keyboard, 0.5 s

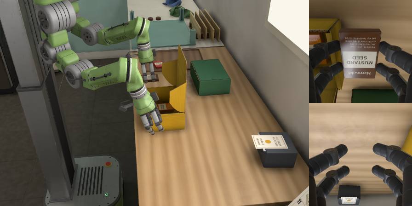R -19 711 937, 34 94 3, -9 0 100, 35, tips 18 -25 146, 18 26 147, -18 25 146, -18 -26 147. L -50 734 1359, 11 99 1, -8 -1 100, 50, tips 18 31 147, 18 -34 146, -18 -34 147, -18 32 146. Base. Camera 1711, -2 55 84, 100 3 0

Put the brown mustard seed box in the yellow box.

L> d26 f1 s109 q1 x15
